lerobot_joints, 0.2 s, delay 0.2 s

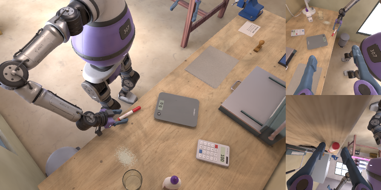R joints 86 92 -129 103 -23 35 -110, 364 -407 871, 38 68 -63, -88 48 0, 46. L joints 70 30 -41 100 -74 88 -9, 457 51 1212, -11 -76 -64, -96 -9 27, 100. Torso joints 293. Camera 672 -780 1778, -25 49 -83, 89 46 1
{"right_j1.pos": 85.8, "right_j2.pos": 92.4, "right_j3.pos": -128.7, "right_j4.pos": 102.7, "right_j5.pos": -22.6, "right_j6.pos": 35.3, "right_j7.pos": -109.7, "right_grip.pos": 46, "left_j1.pos": 70.3, "left_j2.pos": 29.5, "left_j3.pos": -41.4, "left_j4.pos": 100.1, "left_j5.pos": -74.2, "left_j6.pos": 87.6, "left_j7.pos": -9.0, "left_grip.pos": 100, "t1.pos": 292.8}

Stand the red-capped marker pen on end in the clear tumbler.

{"right_j1.pos": 85.8, "right_j2.pos": 92.5, "right_j3.pos": -128.5, "right_j4.pos": 102.8, "right_j5.pos": -22.9, "right_j6.pos": 35.4, "right_j7.pos": -109.4, "right_grip.pos": 0, "left_j1.pos": 70.3, "left_j2.pos": 29.5, "left_j3.pos": -41.4, "left_j4.pos": 100.1, "left_j5.pos": -74.2, "left_j6.pos": 87.6, "left_j7.pos": -9.0, "left_grip.pos": 100, "t1.pos": 292.8}
